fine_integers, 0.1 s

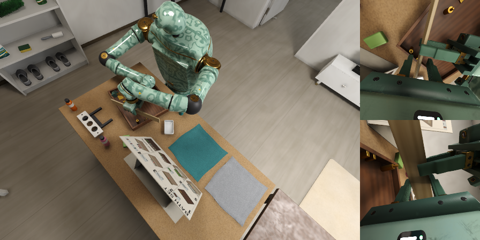R 553 30 908, 96 29 -4, 4 1 100, 47. L 547 65 925, -6 -2 -100, -96 -27 6, 36. Base. Camera 823 487 1745, -42 -22 -88, -62 78 10
55320,2966,90764,10896,14546,13981,4714,54731,6492,92463,24656,-18653,-606,3600,0,0,0

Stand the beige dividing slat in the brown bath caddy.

55321,2968,90760,10901,14543,13989,4105,54693,6435,92479,24649,-18655,-608,0,0,-12,-1
